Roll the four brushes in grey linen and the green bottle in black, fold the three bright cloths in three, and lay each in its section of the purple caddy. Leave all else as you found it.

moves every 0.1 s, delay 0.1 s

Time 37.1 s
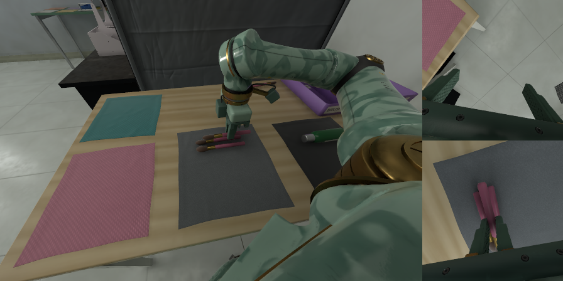C549 R513580321500600501517501402012e582537333 L364541252500600499423500436110e384507186 E460549

R496503488
R498507492
R498511494
R499515495
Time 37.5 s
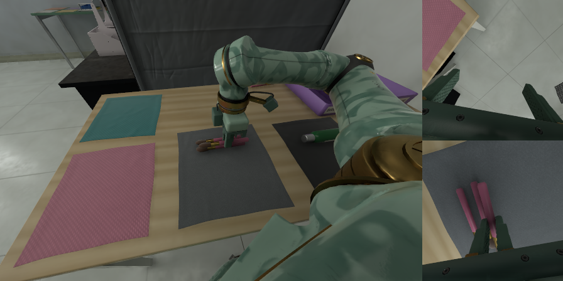C549 R512582316500600500517500401012e580538334 L364541252500600500423500436110e384507186 E460549

R499518496
R500518497
R500511499
hold
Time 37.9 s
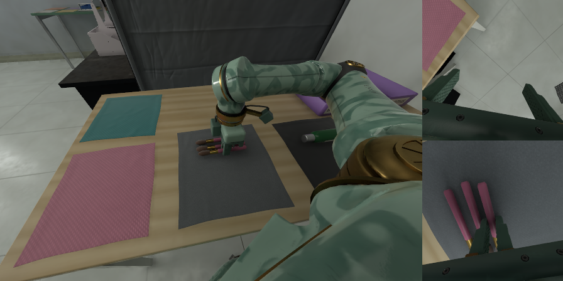C549 R511589315500600500517500401012e580542334 L364541252501600500423500436110e384507186 E460549

hold
hold
R500500500500500500510
R500500499500500500505
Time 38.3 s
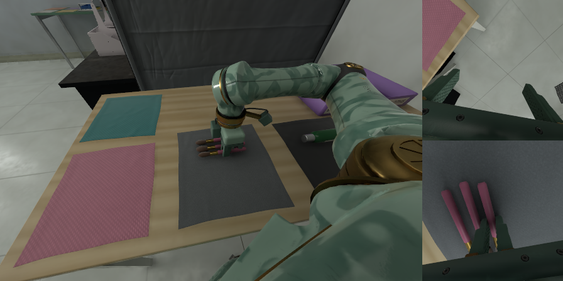C549 R511590315500600500517500401012e580542334 L364541252501600500423500436110e384507186 E460549

R501499499
hold
R500497500
R500486500
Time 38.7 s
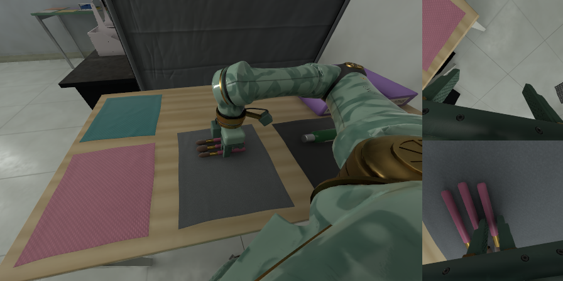C549 R511589315500600500517500401017e580542334 L364541252501600500423500436110e384507186 E460549

R501476499
R501482499
hold
hold
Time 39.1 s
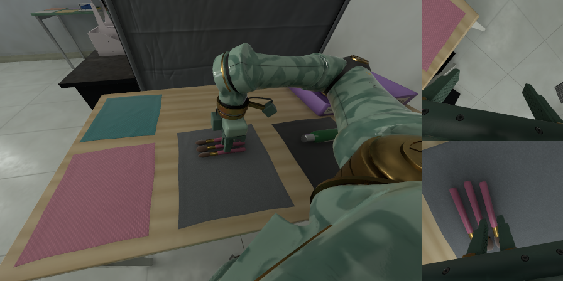C549 R511582315500600500516500401017e580538334 L364541252500600500423500436110e384507186 E460549

hold
R510499519501500501500
R520498538503499501503
R525498544503499501500
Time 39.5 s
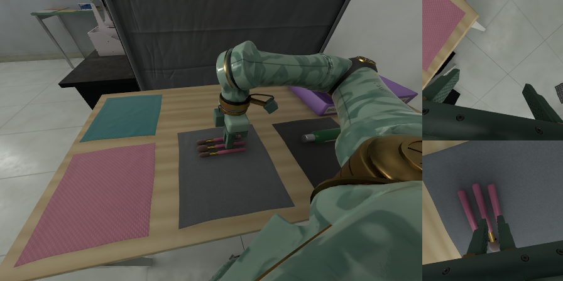C549 R515582323499600501517501401018e586538331 L364541252501600500423500436110e384507186 E460549

R524498545503499500500
R523498545503499500500
R523498545504499500500
R524498545504499501500
